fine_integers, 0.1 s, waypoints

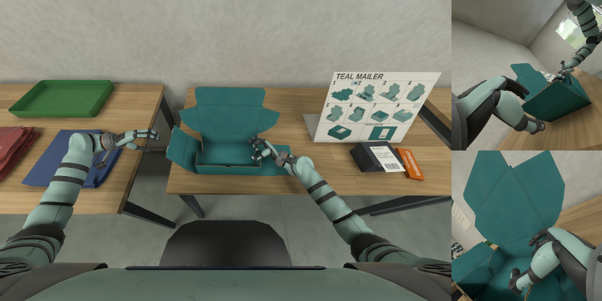R 452 -96 78, -5 98 -17, 100 6 8, 37, tips 16 4 93, 13 71 94, 5 36 62. L 442 278 130, 14 -72 -69, -27 64 -72, 58, tips 13 -4 104, 17 -75 106, 4 -75 105. Base. Head 0 52. Camera 115 2 596, 54 0 -84, 0 -100 0
45214,-9606,7778,-12526,-14231,-11415,3697,1621,433,9314,1288,7148,9417,488,3632,6243,44160,27770,12960,-4756,28275,-12391,5793,1265,-400,10417,1723,-7452,10565,350,-7455,10539,0,0,0,-8,9018

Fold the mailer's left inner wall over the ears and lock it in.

45236,-9701,7004,-12383,-13906,-11355,3792,1460,381,9293,1279,7221,9419,561,3720,6397,44309,27744,12873,-4725,28383,-12187,5766,1381,-551,10392,1725,-7449,10568,360,-7326,10470,38,42,0,-83,8969
